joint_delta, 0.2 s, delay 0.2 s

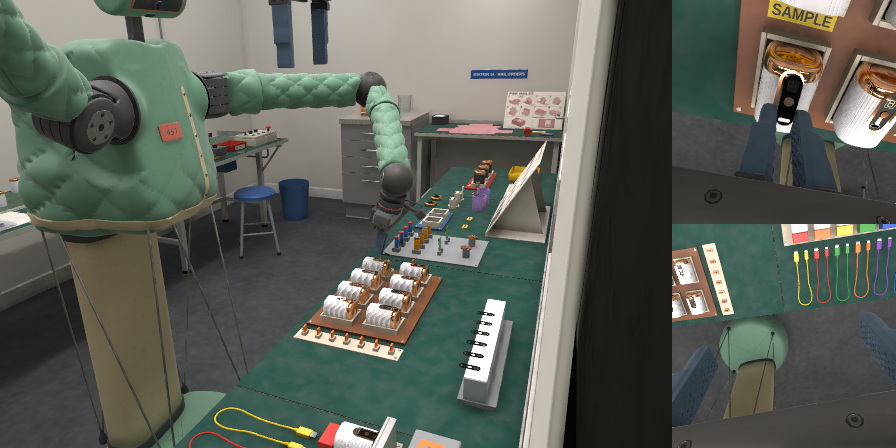R joints -19 131 31 105 129 -85 31, 675 -401 615, 0 0 -100, 0 -100 0, 110. L joints 90 46 -115 114 -88 74 -120, 621 196 93, -23 2 -97, -9 -100 0, 13. Torso joints 739. Camera 958 -1064 624, -33 89 -33, 94 34 -3

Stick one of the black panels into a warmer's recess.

R500501500499501499499500 L497500490506491490506496 T499
